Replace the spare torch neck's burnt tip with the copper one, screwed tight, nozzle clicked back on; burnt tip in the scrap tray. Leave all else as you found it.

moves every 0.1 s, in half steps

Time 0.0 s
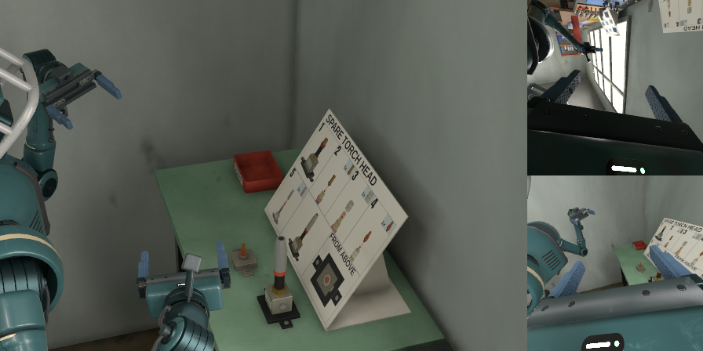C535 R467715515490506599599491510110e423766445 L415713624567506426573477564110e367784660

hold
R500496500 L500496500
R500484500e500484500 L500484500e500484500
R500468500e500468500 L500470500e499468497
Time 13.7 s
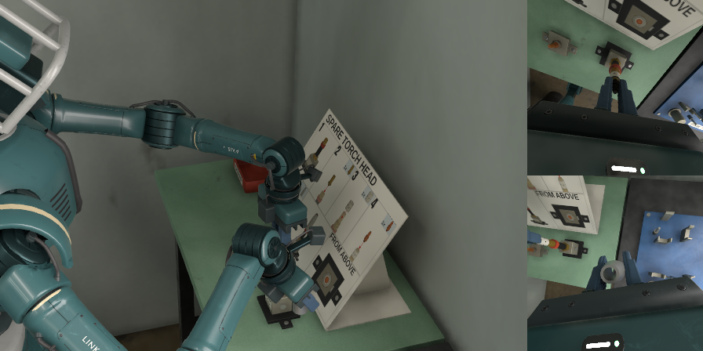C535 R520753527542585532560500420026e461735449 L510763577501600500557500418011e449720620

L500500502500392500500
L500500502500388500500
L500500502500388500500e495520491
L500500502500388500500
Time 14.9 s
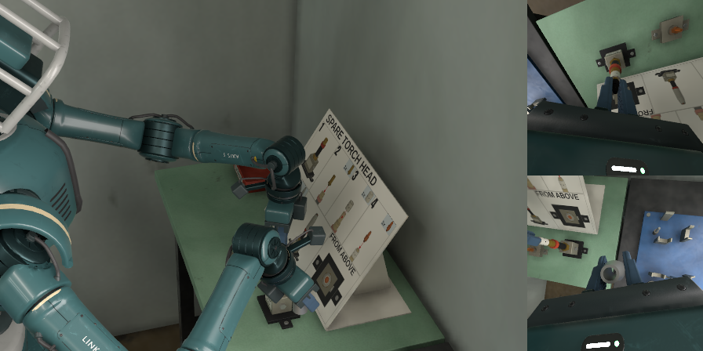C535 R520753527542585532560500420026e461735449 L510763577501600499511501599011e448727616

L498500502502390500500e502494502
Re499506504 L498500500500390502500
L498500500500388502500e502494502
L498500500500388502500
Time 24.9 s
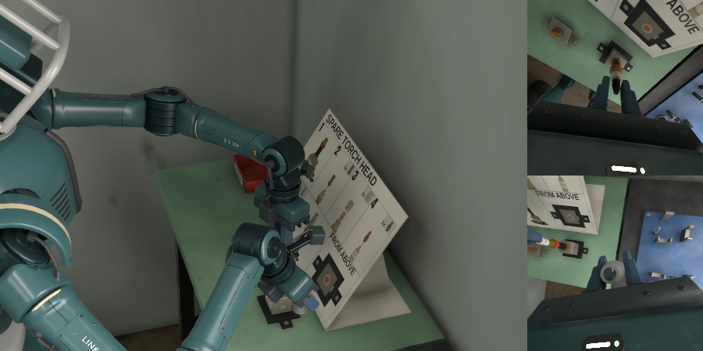C535 R520753527542585532560500420026e461736450 L510763577501600500557500418020e450713622

L500500500500608500500
L500500500500568500500
L500500500500526500500
hold
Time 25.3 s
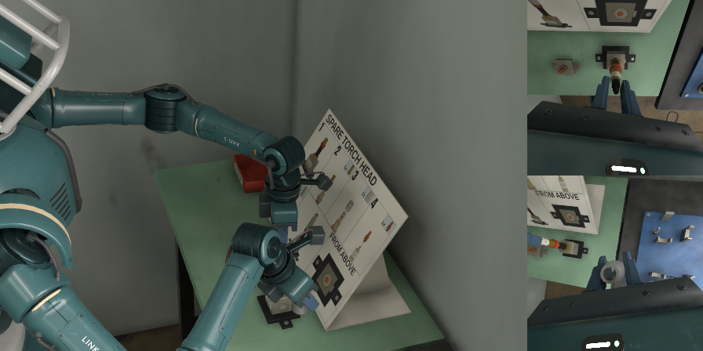C535 R520753527542585532560500420026e461736450 L510763577501600500509500400020e450712623

hold
L500500500500474500480
L500500500500444500500
L500500500500416500500
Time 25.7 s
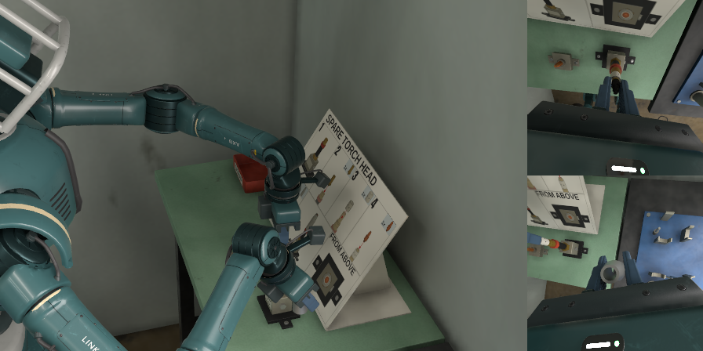C535 R520753527542585532560500420026e461736450 L510763577501600500527500404013e450712622

L500500502500398500500e498514498
L500500502500388500500
L500500502500386500500
L500500502500386500500
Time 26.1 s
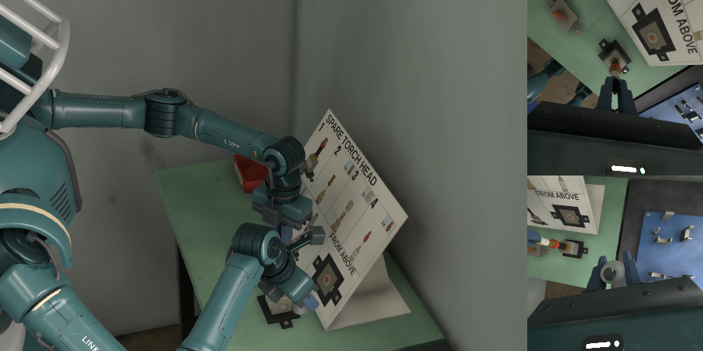C535 R520753527542585532560500420026e461736450 L510763577501600500587499451011e450714622

L498500502500386500500
L498500502500386500500
L498498502500384502500
L498498502500384502500
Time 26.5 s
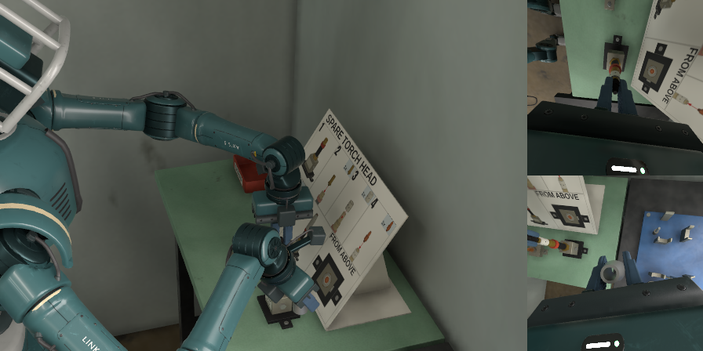C535 R520753527542585532560500420026e461736450 L510763577501600500595499532011e449716622

L498498502500386500500e499516496
L498498502502386500500
L498498502500386502500
L498498502500386502500
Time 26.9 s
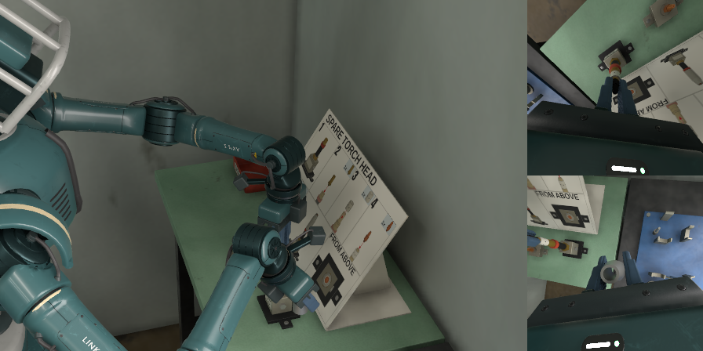C535 R520753527542585532560500420026e461736450 L510763577501600499540500592011e449719621

L498498502500386500500
L498498502500386500500
L498498502500386502500
L498498502500386502500e498518490
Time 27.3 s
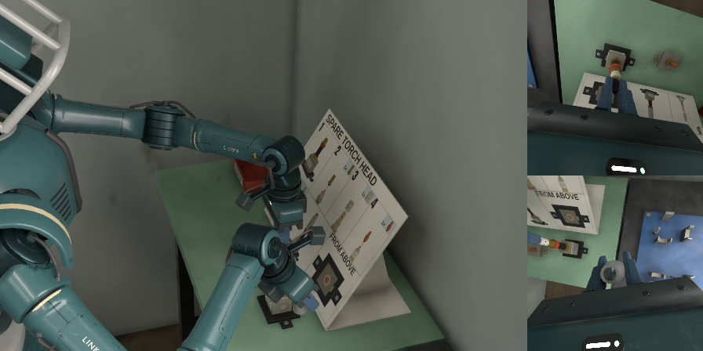C535 R520753527542585532560500420026e461736450 L510763577501600499459501591011e449721620

L498498500500386502500
L498498500500386502500
L498498500500386500500
L498498500500386500500
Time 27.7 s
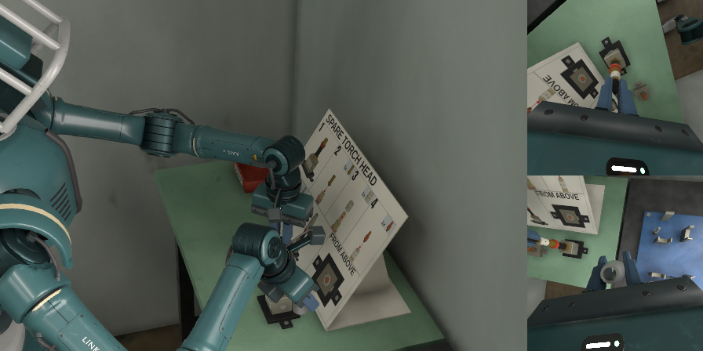C535 R520753527542585532560500420026e461736450 L510763577501600500405501532011e448724618

L500498500500386502500
L500498500500386502500
L500498500500392500500e496518485
L500498500500432500500
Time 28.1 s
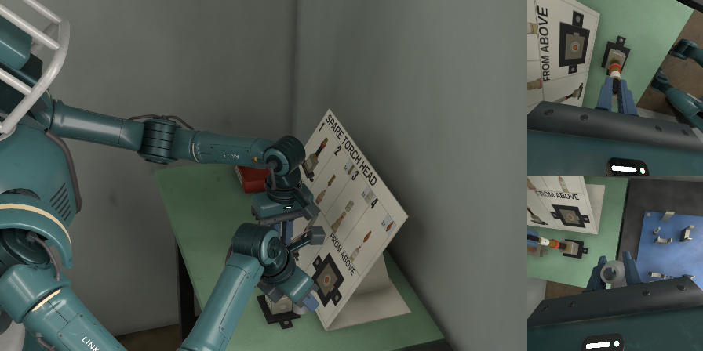C535 R520753527542585532560500420026e461736450 L510763577501600500408500461011e448727615

L500498500500474500500
hold
hold
L500498500500526500510
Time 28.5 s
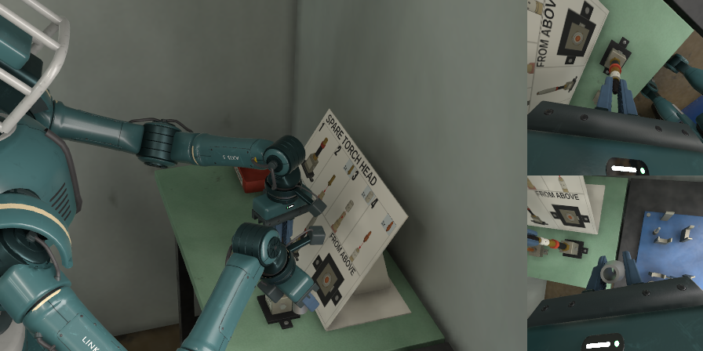C535 R520753527542585532560500420026e461736450 L510763577501600500418500443011e447728615

L500498500500556500509
L500498500500584500500
L500498500500602500500
L500498500500612500500
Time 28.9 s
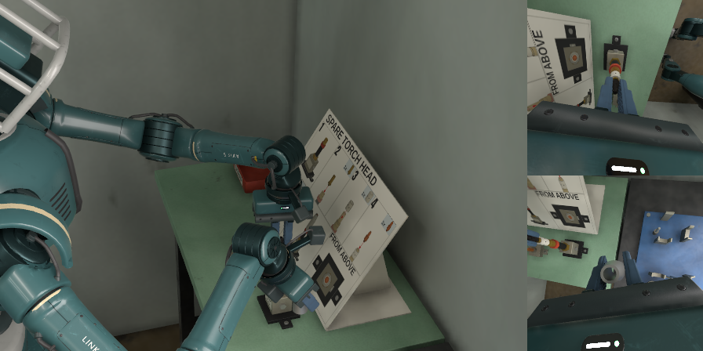C535 R520753527542585532560500420026e461736450 L510763577500600500400500494011e448725616

L498498500500614500500
L498500502500614500500
L500502500498614500500
L500500500498614500500e501492506
